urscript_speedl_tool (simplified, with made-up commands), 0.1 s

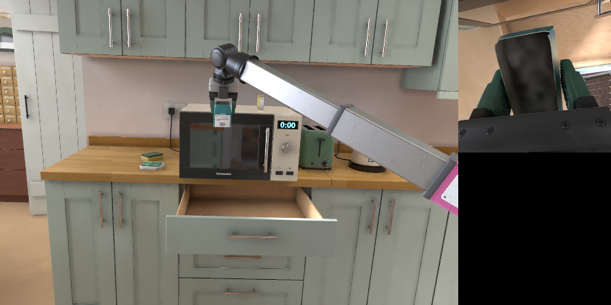R -17 114 1208, 0 94 35, 100 0 1, 60. Camera 1284, 1 22 98, 100 -3 0

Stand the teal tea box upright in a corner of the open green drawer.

speedl(in_tool([-0.095, -0.052, 0.214, 0.00, 0.00, 0.00]), a=5)
rq_move(100)
